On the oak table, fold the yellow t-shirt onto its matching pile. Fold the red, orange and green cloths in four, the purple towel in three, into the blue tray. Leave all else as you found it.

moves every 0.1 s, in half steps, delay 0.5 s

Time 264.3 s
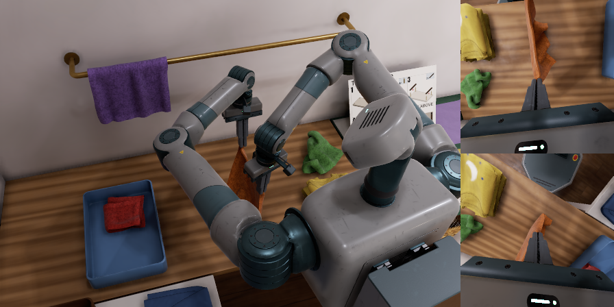C547 R522769462496599511417503445002e583670505 L508769513503599489405499469003e460710449

R490446485e500470488 L490444495e497452499
R496468490501514502500e500484493
R501488494500506500500e501496497 L499488498500502500500
hold
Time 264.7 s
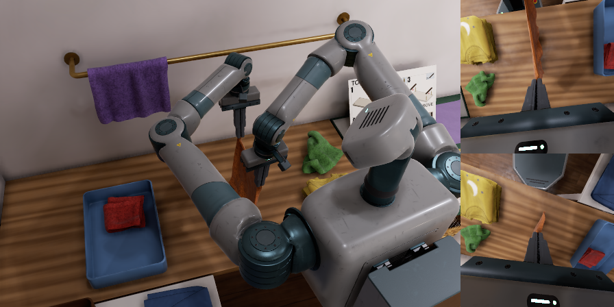C547 R520759460496599513408501460002e582661502 L506759513503599487404499472003e459701449

hold
hold
hold
hold
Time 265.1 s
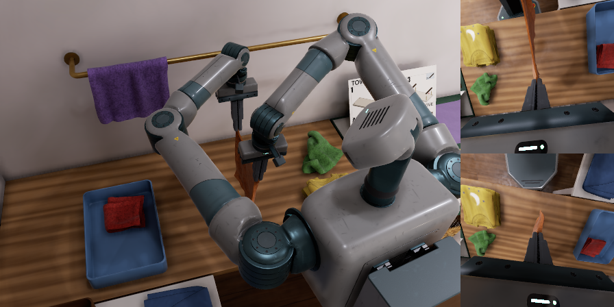C547 R518749457496599514403500474002e582654500 L504749511504599486403500474003e457692449

hold
hold
hold
hold
